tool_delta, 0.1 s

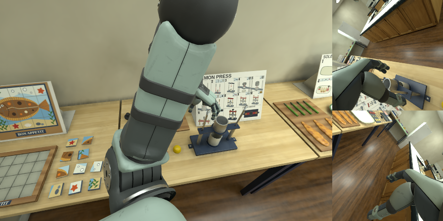R 448 369 -117, 0 100 0, 100 0 0, 81, tips 13 -8 103, 20 86 105, 5 88 106, -9 34 55. L 131 389 357, 0 100 3, -94 -1 34, 72, tips 13 3 105, 20 -81 105, 5 -81 105, -8 -34 55. Base. Head 65 46. Camera 1553, 0 72 69, 100 0 0

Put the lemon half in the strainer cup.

R501503501500500500500t500500500i500502500m500500500r500500500 L498498501500500500501t500501500i500500500m500500500r500500499
